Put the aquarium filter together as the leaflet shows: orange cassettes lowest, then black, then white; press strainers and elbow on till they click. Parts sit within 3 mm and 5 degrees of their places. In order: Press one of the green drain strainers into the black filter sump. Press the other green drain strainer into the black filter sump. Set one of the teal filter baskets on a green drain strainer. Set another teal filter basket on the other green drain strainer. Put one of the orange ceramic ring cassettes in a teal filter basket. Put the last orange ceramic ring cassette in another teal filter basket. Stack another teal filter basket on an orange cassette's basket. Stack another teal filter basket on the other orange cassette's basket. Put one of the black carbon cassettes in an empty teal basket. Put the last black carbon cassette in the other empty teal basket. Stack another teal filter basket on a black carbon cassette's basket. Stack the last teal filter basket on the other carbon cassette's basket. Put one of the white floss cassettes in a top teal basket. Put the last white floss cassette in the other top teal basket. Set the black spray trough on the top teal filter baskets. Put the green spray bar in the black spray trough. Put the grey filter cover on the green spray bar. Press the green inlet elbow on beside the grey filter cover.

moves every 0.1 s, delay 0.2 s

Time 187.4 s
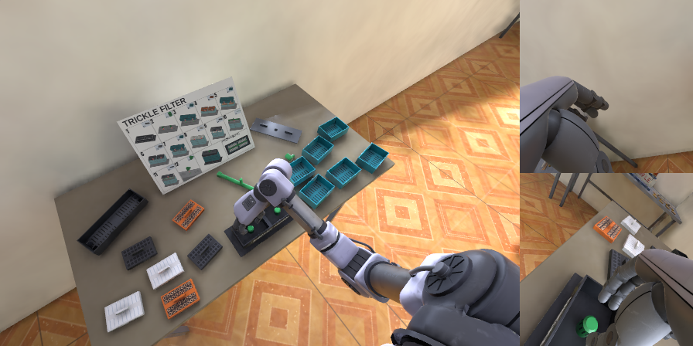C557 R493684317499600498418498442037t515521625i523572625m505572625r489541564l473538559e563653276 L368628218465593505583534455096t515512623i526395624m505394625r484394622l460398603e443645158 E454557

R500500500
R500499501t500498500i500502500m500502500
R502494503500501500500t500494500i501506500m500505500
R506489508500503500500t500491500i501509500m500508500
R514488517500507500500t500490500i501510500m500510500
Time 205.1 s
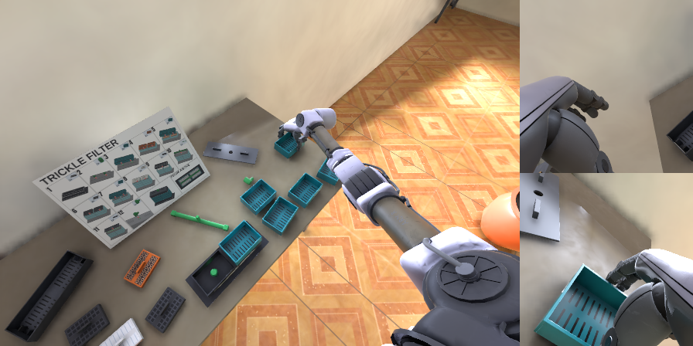C557 R532691411500600500429500571078t515500624i525592625m505593625r489540566l473538560e566626317 L368628218465593505583534455096t515512623i526395624m505394625r484394622l460398603e443646158 E454557

Rt500511501i500494501m500496500r500500499l500500499
Rt501521501i499489501m500492500r500500497l500500497
Rt501528499i499486500m500488499
R500499500r500500497l500500498
R500492500i499486500r500500497l500500498
R500482500t502526499m500488499r500500497l500500498
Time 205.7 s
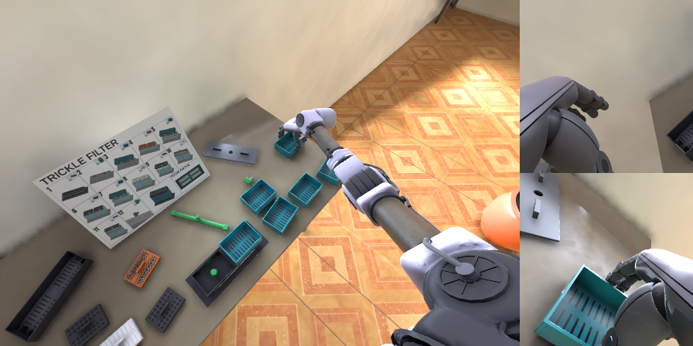C557 R532691411500600500429500571075t515501625i525591625m505591625r489540564l473538557e566626317 L368628218465593505583534455096t515512623i526395624m505394625r484394622l460398603e443645158 E454557

R501469501r500500497l500500498
R501459501
R500454500t503526499r500501497l500501498
R500455500499500500500
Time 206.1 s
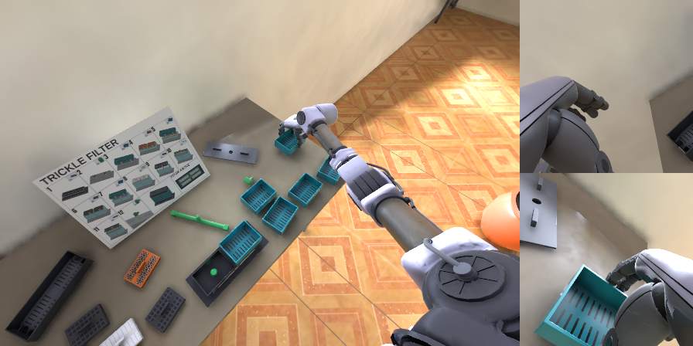C557 R532687411500600500429500571074t514502625i525591625m505591625r489540561l473538555e569626317 L368628218465593505583534455096t515512623i526395624m505394625r484394622l460398603e443645158 E454557

R500465500
R500476500r500501498l500501498
R500487500
hold
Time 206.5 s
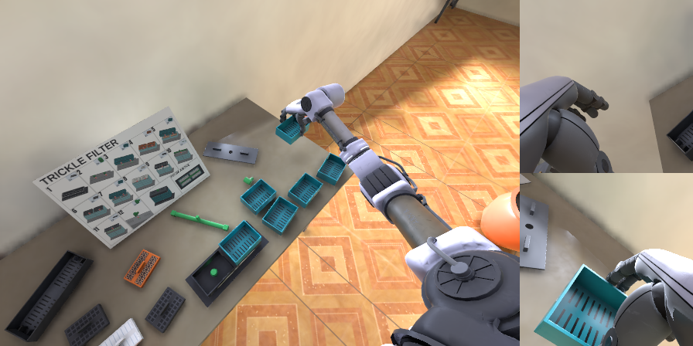C557 R533669411500600500429500571074t515502625i525591625m505591625r488541557l473539553e576623318 L368628218465593505583534455096t515512623i526395624m505394625r484394622l460398603e443645158 E454557

hold
hold
B499502501
B497508502
